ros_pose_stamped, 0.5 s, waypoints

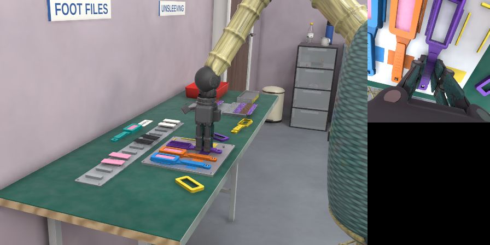R 621 -195 33, 0 0 -100, 12 -99 0, 21. Camera 108 985 503, 43 -85 -29, -89 -46 3
pose: {position: {x: 0.6209, y: -0.1946, z: 0.0328}, orientation: {x: -0.998, y: -0.060, z: -0.002, w: 0.000}}
gripper: {position: 0.0210}

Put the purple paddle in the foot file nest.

pose: {position: {x: 0.6209, y: -0.1947, z: 0.0288}, orientation: {x: -0.998, y: -0.060, z: -0.003, w: 0.000}}
gripper: {position: 0.0342}
